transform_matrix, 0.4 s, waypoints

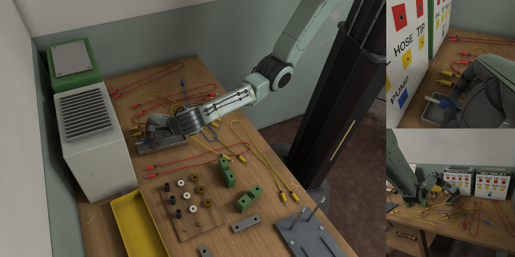R 714 147 40, 46 6 -89, 14 -99 1, 1, tips 22 41 129, 24 68 132, 8 54 76, -14 51 67. Base. Camera 647 813 827, -10 -66 -74, -99 15 -1
matrix: 0.878 0.144 0.457 0.714 0.131 -0.990 0.060 0.147 0.461 0.007 -0.887 0.040; gripper: 0.001; thumb: 0.022 0.041 0.129; index: 0.024 0.068 0.132; middle: 0.008 0.054 0.076; ring: -0.014 0.051 0.067
base: 0.000 0.000 0.000

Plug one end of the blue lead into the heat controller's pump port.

matrix: 0.872 0.183 0.455 0.736 0.160 -0.983 0.088 0.159 0.463 -0.003 -0.886 0.034; gripper: 0.000; thumb: 0.025 0.057 0.121; index: 0.027 0.053 0.123
